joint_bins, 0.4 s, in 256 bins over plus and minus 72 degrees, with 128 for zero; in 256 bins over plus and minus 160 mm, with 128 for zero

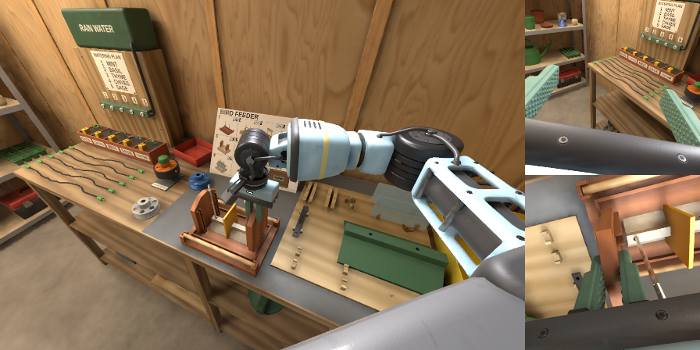R joints 97 28 -92 96 -91 87 -72, 457 -108 164, 0 1 -100, 65 76 0, 16. L joints 2 40 74 139 -113 79 -7, 285 556 436, 98 19 -9, 17 -97 -16, 110. Torso joints 515. Base. Head -16 38. Camera 98 -24 592, 76 -22 -62, -28 -96 0

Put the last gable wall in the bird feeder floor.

127 128 127 127 127 127 128 0 128 128 128 128 128 128 128 255 128 128 128 128 128 128
